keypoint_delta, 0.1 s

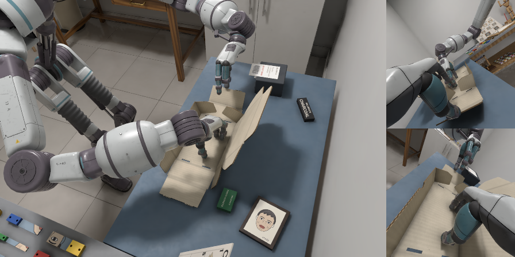R -5 858 617, 8 100 -3, 54 -1 84, 76, tips 22 10 153, 30 108 155, 6 105 154. L 51 786 834, -13 86 -50, 32 51 80, 56, tips 21 -5 152, 21 -109 155, 9 -54 93. Base. Camera 881, -6 78 63, 100 8 0

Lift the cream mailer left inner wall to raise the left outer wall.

R502526502505499510493500491t502510500i502513499m500499500 L501517493485481467502502511t501475499i500500500m500500500 B500500500
